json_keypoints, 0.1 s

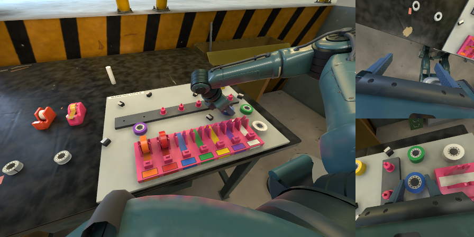R 432 -386 44, -3 -69 -72, -100 3 1, 51. L 290 336 312, 0 0 -100, 0 -100 0, 110. Base. Head -22 45. Camera 105 -31 414, 66 -26 -70, -37 -93 0
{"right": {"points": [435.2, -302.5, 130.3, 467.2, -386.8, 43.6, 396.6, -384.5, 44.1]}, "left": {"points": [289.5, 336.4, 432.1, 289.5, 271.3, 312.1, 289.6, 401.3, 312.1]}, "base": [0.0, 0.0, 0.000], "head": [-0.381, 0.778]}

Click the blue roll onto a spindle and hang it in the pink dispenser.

{"right": {"points": [430.7, -279.0, 156.8, 474.6, -351.9, 67.0, 415.0, -363.1, 67.4]}, "left": {"points": [289.3, 336.5, 432.2, 289.4, 271.5, 312.2, 289.5, 401.5, 312.2]}, "base": [-0.1, -0.1, 0.000]}
